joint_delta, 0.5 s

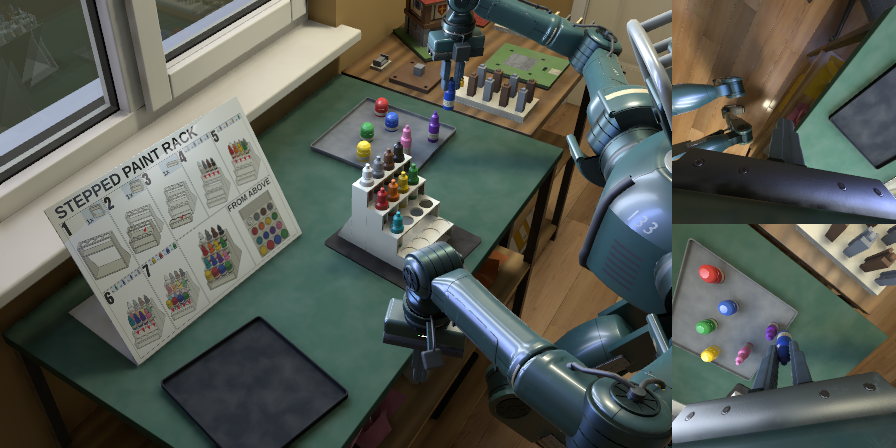R joints 111 102 -90 95 87 -110 70, 284 -596 909, 2 0 -100, -98 -20 -1, 16. L joints 113 42 -107 108 -74 83 -43, 429 163 883, 0 0 -100, 96 -27 0, 0. Torso joints 253. Base. Camera 564 838 1766, -1 -75 -66, -100 2 0

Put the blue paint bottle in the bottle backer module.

R498494557711607454730484 B500500500
